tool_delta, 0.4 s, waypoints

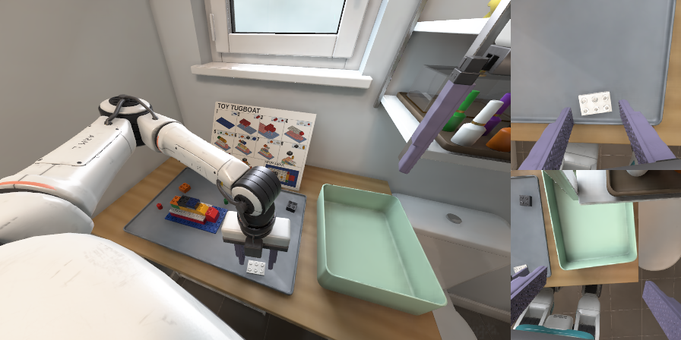R 281 152 161, 0 100 0, 85 0 -52, 128. L 3 454 183, 0 100 0, 99 0 -16, 61. Base. Head 31 40. Camera 510, 0 64 77, 100 0 0

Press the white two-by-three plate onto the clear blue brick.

R500500500 L501499538500500500500
